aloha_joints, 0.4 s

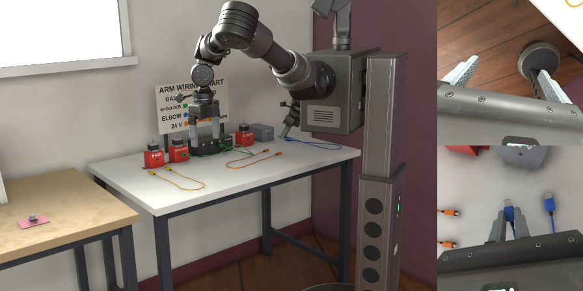R joints 80 72 -104 120 -46 -31 122, 480 -414 52, 47 4 -88, 8 -100 0, 16. L joints -9 121 9 133 -67 21 142, 332 467 261, 0 0 -100, 0 -100 0, 110. Torso joints 756. Base. Camera -522 1653 636, 54 -80 -26, -83 -55 -4
[-0.150, 2.118, 0.152, 2.324, -1.168, 0.370, 2.485, 1.00, 1.392, 1.248, -1.819, 2.094, -0.805, -0.548, 2.128, 0.14, 0.756, 0.000, 0.000, 0.000]

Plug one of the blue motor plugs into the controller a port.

[-0.148, 2.116, 0.151, 2.324, -1.168, 0.370, 2.484, 1.00, 1.402, 1.250, -1.813, 2.101, -0.827, -0.543, 2.142, 0.00, 0.755, 0.000, 0.000, 0.000]
